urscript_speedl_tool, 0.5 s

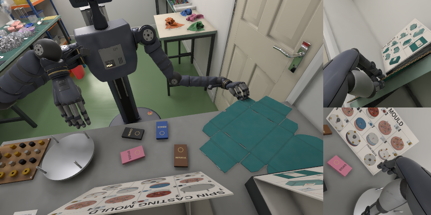R -316 392 384, 0 100 0, 44 0 -90, 96, tips 15 -12 123, 21 106 124, 4 106 125, -13 107 122, -28 104 102. L 398 626 642, 30 32 -90, -10 95 30, 0, tips 16 -37 124, 23 -50 125, 4 -50 123, -13 -48 122, -27 -49 109. Base. Camera 634, -6 71 70, 100 9 0

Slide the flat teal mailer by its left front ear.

speedl(in_tool([0.000, 0.000, 0.000, 0.00, 0.00, 0.00]), a=5) # right
rq_move(0) # right
set_thumb([0.000, 0.000, 0.000]) # right
set_index([0.000, 0.000, 0.000]) # right
set_middle([0.000, 0.000, 0.000]) # right
set_ring([0.000, 0.000, 0.000]) # right
set_little([0.000, 0.000, 0.000]) # right
speedl(in_tool([0.077, 0.016, -0.052, 0.00, -0.20, -0.07]), a=5) # left
rq_move(255) # left
set_thumb([0.000, 0.000, 0.000]) # left
set_index([0.000, 0.000, 0.000]) # left
set_middle([0.000, 0.000, 0.000]) # left
set_ring([0.000, 0.000, 0.000]) # left
set_little([0.000, 0.000, 0.000]) # left
set_base([0.000, 0.000, 0.000])
